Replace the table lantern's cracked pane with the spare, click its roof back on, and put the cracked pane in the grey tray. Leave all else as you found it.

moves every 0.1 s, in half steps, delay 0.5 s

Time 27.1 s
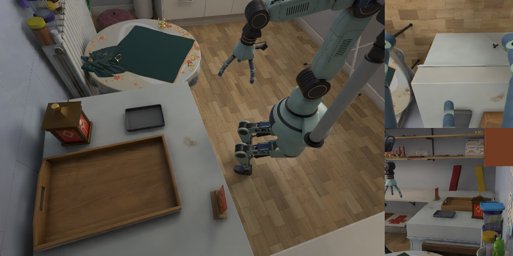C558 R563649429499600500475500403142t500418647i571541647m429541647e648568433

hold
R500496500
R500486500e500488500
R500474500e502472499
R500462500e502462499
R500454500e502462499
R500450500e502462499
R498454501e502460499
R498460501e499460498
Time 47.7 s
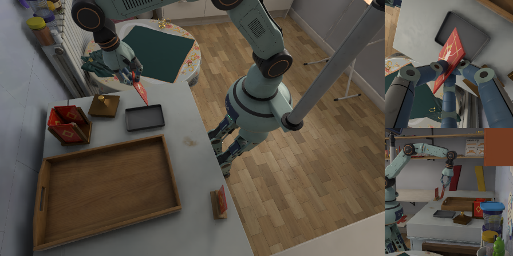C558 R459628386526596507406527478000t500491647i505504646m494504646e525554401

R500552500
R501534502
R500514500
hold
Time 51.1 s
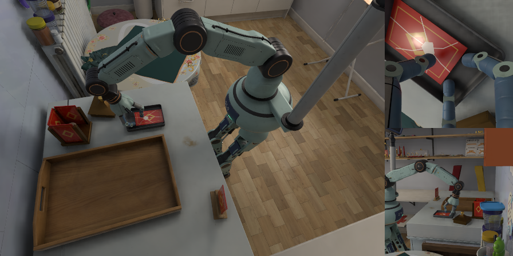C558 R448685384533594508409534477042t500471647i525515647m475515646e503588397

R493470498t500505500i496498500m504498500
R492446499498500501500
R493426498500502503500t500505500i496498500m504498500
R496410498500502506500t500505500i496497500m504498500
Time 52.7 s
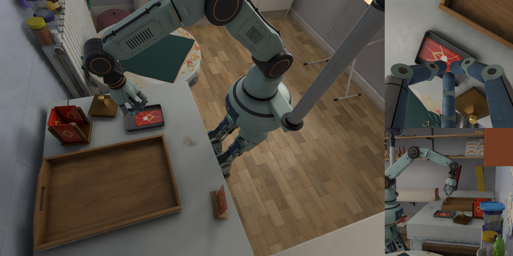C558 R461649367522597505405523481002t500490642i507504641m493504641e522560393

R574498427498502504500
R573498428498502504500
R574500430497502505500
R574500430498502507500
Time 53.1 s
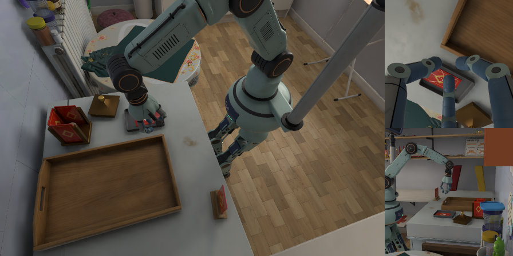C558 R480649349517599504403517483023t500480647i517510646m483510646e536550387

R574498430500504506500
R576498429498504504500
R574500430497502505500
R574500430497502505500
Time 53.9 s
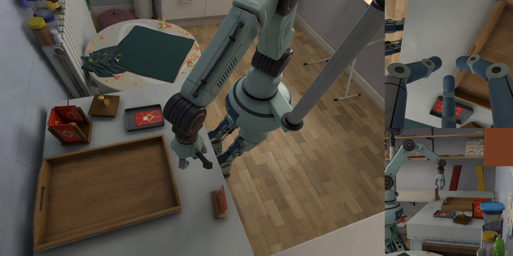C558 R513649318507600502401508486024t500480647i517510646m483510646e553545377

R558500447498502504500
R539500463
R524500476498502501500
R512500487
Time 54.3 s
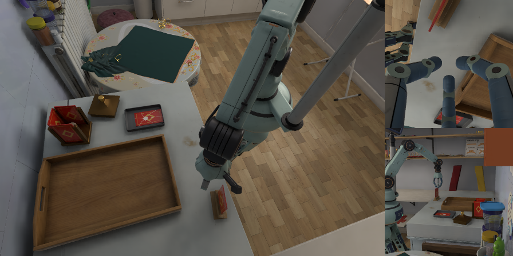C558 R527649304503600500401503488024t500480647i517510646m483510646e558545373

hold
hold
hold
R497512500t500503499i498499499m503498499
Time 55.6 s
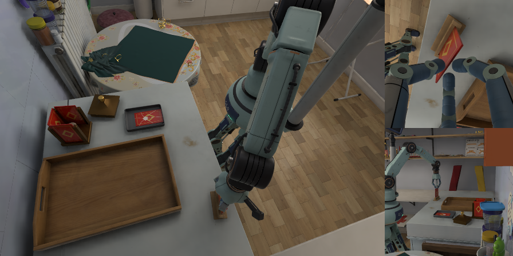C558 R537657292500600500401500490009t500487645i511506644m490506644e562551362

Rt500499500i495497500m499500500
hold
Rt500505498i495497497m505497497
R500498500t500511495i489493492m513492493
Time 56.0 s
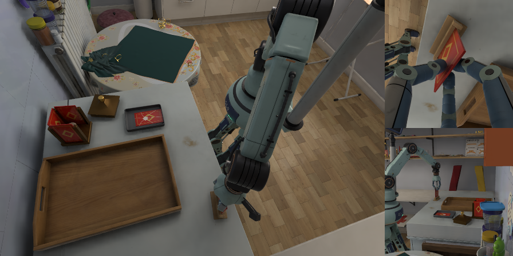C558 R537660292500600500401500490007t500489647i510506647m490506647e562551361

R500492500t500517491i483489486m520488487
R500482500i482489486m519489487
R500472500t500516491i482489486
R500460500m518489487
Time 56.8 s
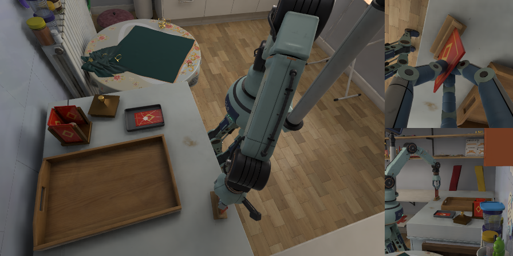C558 R537657292500600499401500490000t500490646i505504646m494504645e562550363

hold
R500500500
hold
R500498500
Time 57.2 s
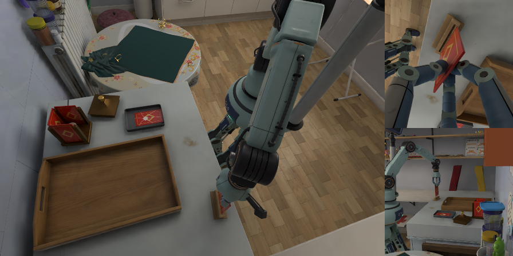C558 R537649292500600499401500490000t500490646i505504646m494504645e563548365

R500486500
R500468500
R498446501500500503500
R491428505501500504500
R475418514500500506500
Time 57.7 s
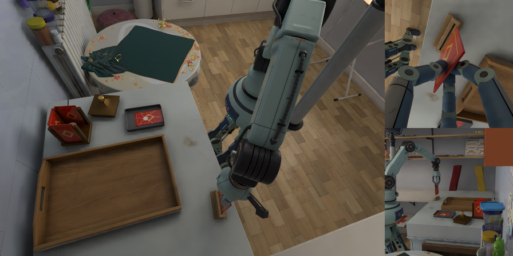C558 R537647292500600500401500490000t500490646i505504646m494504645e563548366

R454424527500498506500
R432446538500498506500
R419472547501500507500
R411490551501500507500
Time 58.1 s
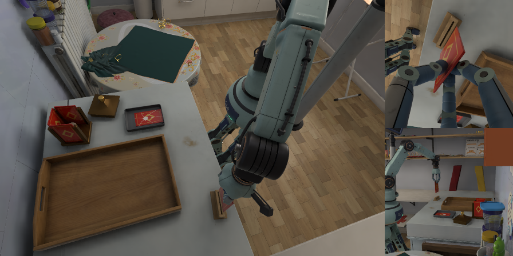C558 R536636293498600499401498489000t500490646i505504646m494504645e565545370

R411496551500498506500
R408500553500498506500
R408502553501500507500
R411502551501500507500
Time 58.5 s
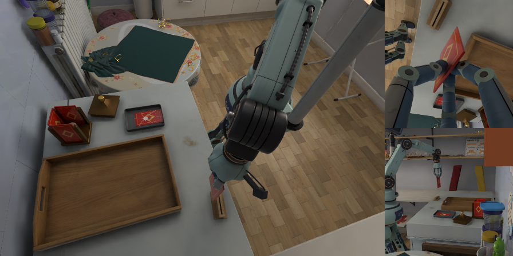C558 R525625299494600499401494489000t500490646i505504646m494504645e564542375

R410502552501498507500
R410500552499498508500
R410500552
R411500551500500506500
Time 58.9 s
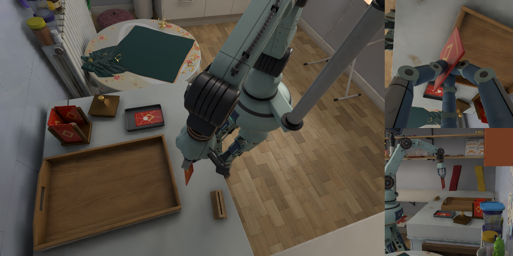C558 R505624311490599498401490488000t500490646i505504646m494504645e559541381

R410500552501500507500
R410502552501500507500
R410502552499500508500
R408502553499498508500
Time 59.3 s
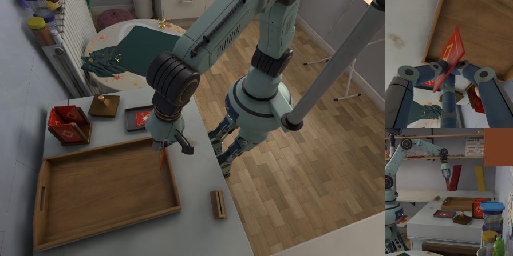C558 R483624324485599498402485487000t500490646i505504646m494504645e551542385

R408500553
R410500552500500506500
R411502551499500508500
R410502552499500508500
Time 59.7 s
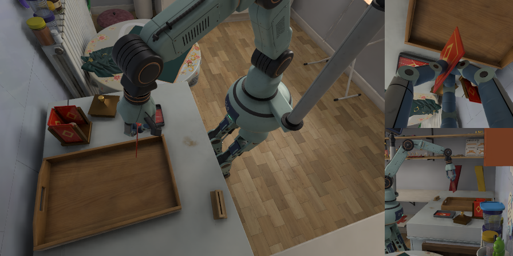C558 R466624333482598498403481487000t500490646i505504646m494504645e545545386

R411500551501500507500
R410500552501498507500
R411502553498498507500
R414502551498500507500
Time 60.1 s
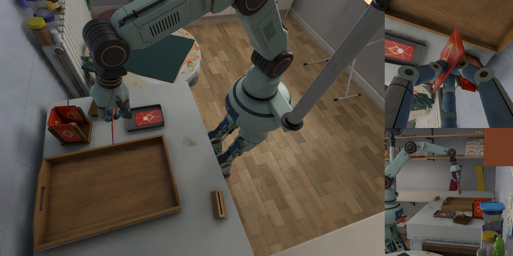C558 R446624345477597497404477486000t500490646i505504646m494504645e536550388

R425502544501500507500
R441504533
R459508523
R476512513500500503500
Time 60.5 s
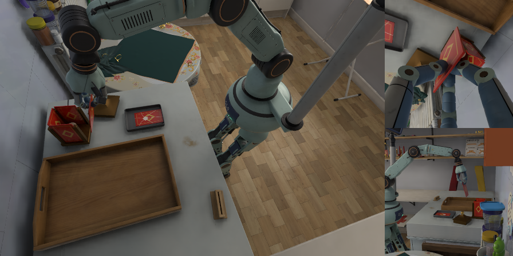C558 R426624356473596497405473485000t500490646i505504646m494504645e524559390

R490514504
R498510501
R500506500
hold
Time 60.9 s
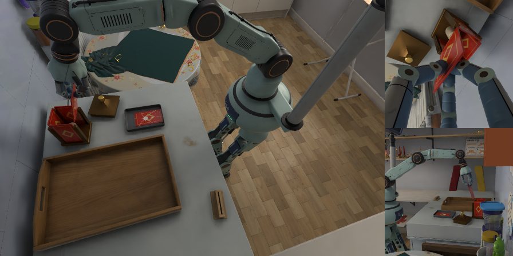C558 R410625366470595497406470485000t500490646i505504646m494504645e511575393

R500500500
hold
hold
R504504499
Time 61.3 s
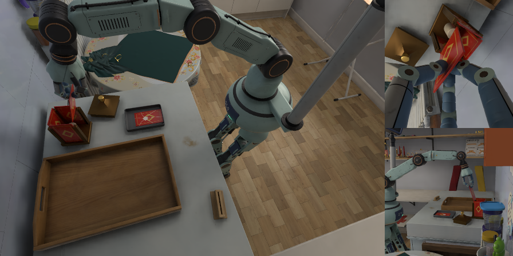C558 R409628366469595497406469485000t500490646i505504646m494504645e511575393

R510510499
R507512499
R503510500
R500508500
hold
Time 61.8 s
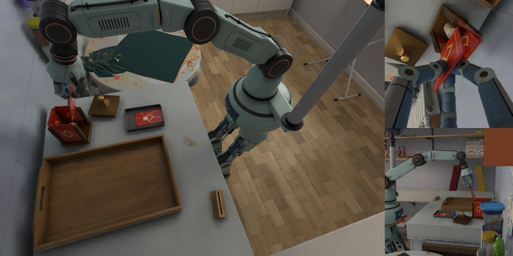C558 R409628366469595497406469485000t500490646i505504646m494504645e511575393

hold
R500500500
hold
R500502500
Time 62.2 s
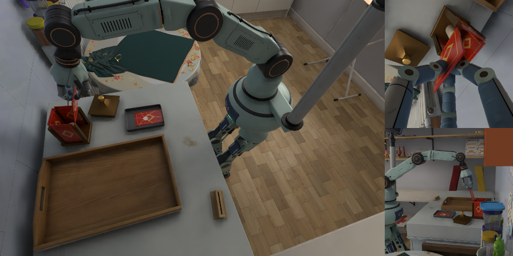C558 R410630366469595497406469485000t500490646i505504646m494504645e512573394

R500504500
R500504500
R500504500
R500506500
R500506500
hold
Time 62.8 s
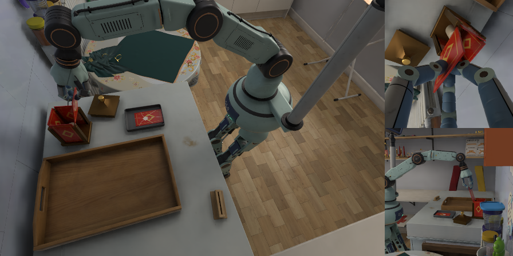C558 R410631366469595497406469485000t500490646i505504646m494504645e512573394

hold
hold
R490500498500500503500
R480500496500500506500
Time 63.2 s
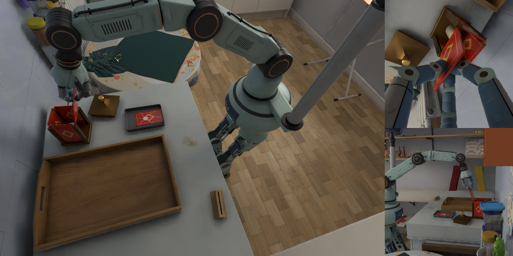C558 R410632366469595497406469485000t500490646i505504646m494504645e512573394

R478502496499500508500
R476502497499500508500
R476506497498500507500
R476512497498500507500
R482524497
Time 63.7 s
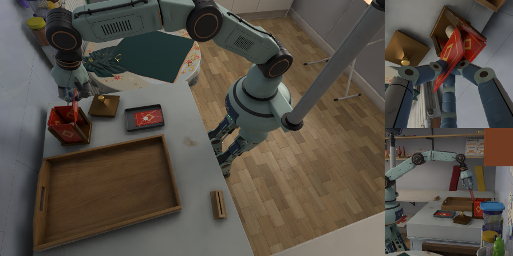C558 R409632366469595497406468485000t500490646i505504646m494504645e512574393

R492536499500500503500
R497552500500500503500
R499560498
R499564498
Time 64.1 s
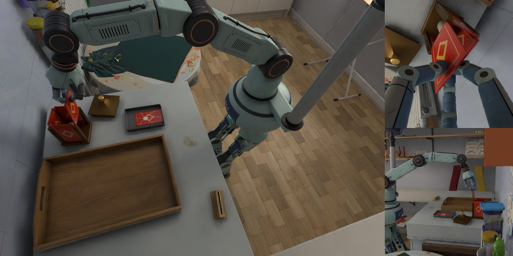C558 R404633365464593496408464485000t500491646i505504646m494504645e509578393

R500562500
R500550500
R500536500500500500500
R500524500t500509495i489492491m512492492
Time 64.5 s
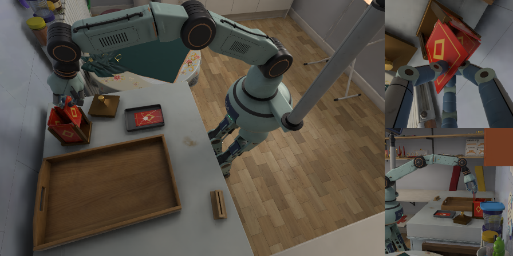C558 R402642365462592496409461485000t500491646i505505646m494505646e508580393

R500516500t500498499i501499498m499499498
Rt500491501i510504500m490504501
Rt500490501i511504501m490504501
Rt500491501i511504501m490504501
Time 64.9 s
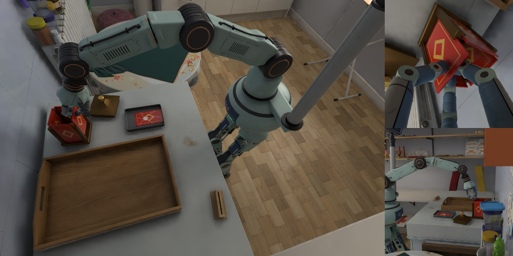C558 R401653365462592496409461486000t500491646i505505646m494505646e507582392

Rt500497501i505502501m495502501
Ri501501500m498501500
Rt500501500
R500498500
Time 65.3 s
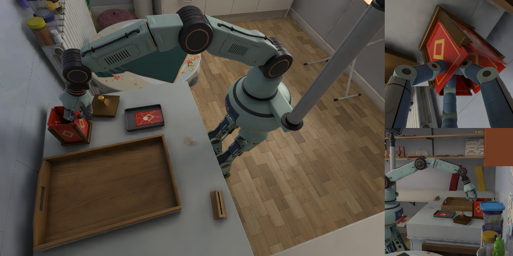C558 R401657365462592496409462486010t500485646i510507646m490507646e507583392

R500488500
R500474500500500503500
R501454504500502506500
R507440515498502507500
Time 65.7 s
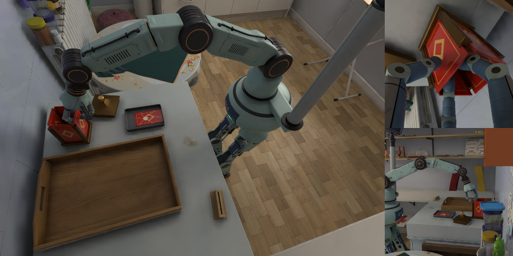C558 R401657365462592496409461485023t500480647i517510647m483510647e507583392

R521452543498502507500
R532470570498504507500
R540486585498504507500
R542496591498504507500
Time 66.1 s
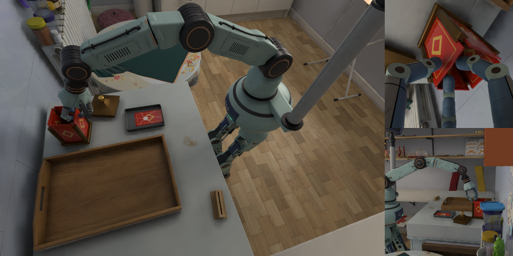C558 R401653365460592496409460486023t500481647i517510647m483510646e508581392

R541506586498504507500
R538516583498502507500t500494500i505503500m495503500
R533538572498502507500t500489500i509505500m491505500
R527560556
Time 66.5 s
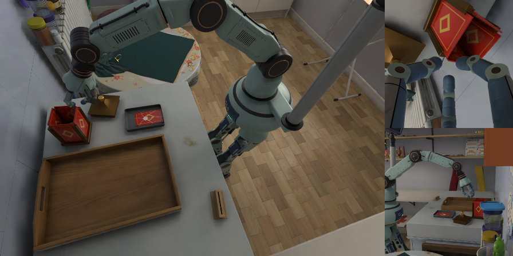C558 R406644376455589495412455488023t500481647i517510647m483510646e514568397

R516572534t500495500
R506568513
R501550504
R501534502
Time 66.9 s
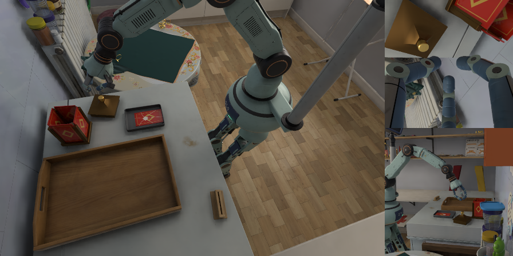C558 R416648396449586495415449491033t500475647i521512646m479512646e524554408

R500514500
hold
hold
hold
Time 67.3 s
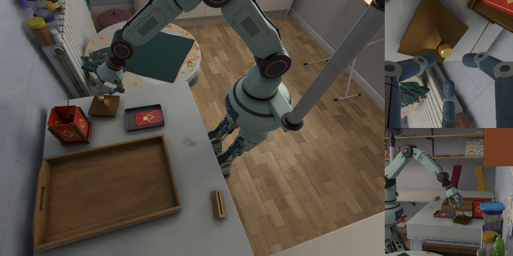C558 R418661401449586495415448491043t500470647i525515647m474515646e521557410

R493510498t500505500i496497500m504498500
R487522498
R482528497i496498500m504498500
R480530499t500505498i494497498m506496498
R483526499t500505500i496498500m503498500
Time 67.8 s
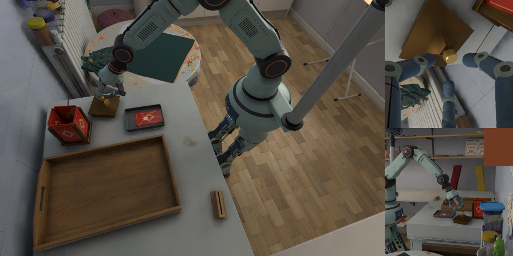C558 R418664401449586495415448492044t500470647i526515647m474515646e519559410

R487522498i496498500m503498500
R492512499t500503501m502499501
R497506500t500504500i496498500m503498500
Rt500505500i496498500m504498500
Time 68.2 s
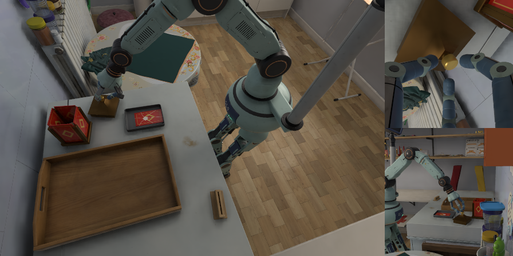C558 R415668400449586495415449492034t500475647i522512647m478513646e516562409

Rt500505500i501500500m504498500
Rt500506500i501500500m499500500
R497502500t500502499i498498499m502499499
R497500500t500509495i485491493m514491493
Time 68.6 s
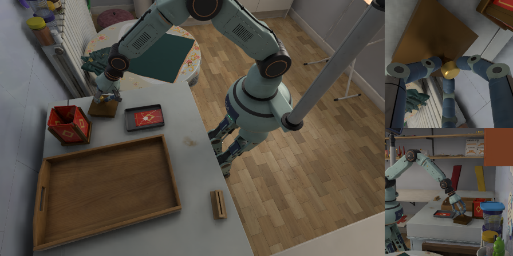C558 R412672400449586495415449492024t500481647i517510647m482510646e513566409

R497496500t500516490i475486485m525485485
R500490500t500519489i474486483m526485483
R500478500t500515492i478490487m522489487
R500464500t500517491i476488485m524488485
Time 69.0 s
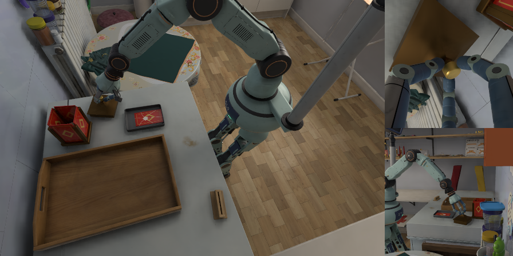C558 R413672400449586495415449492022t500485647i518511647m482511647e513566409

R500448500t500519489i473487483m527486482
R500440500t500521488i471485481m529485480
R500450500i471486480
R502468499
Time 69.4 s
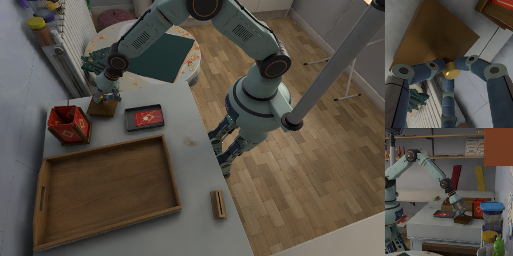C558 R412671400449586495415449492018t500486646i516508646m484508646e513566409

R500486500
R500494500
hold
hold
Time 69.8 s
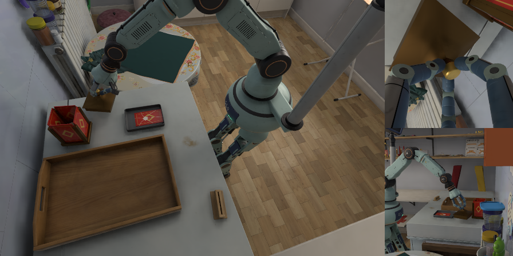C558 R412660400449586495415448492017t500486646i516508646m484508646e517562409

R500484500
R500466500501498502500
R500442500501496502500m530486479
R500424497500494500500
R493410485502492499500
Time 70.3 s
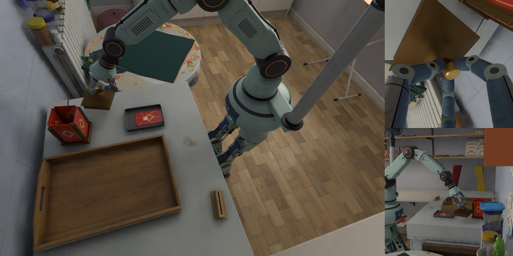C558 R412657400449586495415449492017t500486646i516509646m484508646e519560409

R484412469500490497500
R469434443502490499500
R456460422500492500500t500520488i470487480
R451484410500492500500
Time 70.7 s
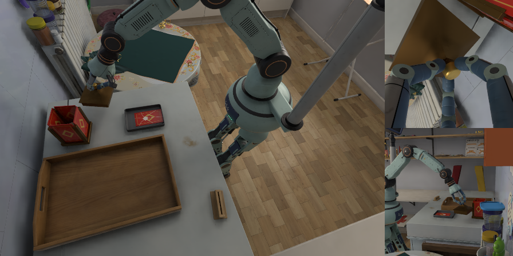C558 R412651400448586495415448490017t500486646i516509646m484509646e521557410

R451494407500492500500
R454500413500492500500
R457500421500492500500
R466504437
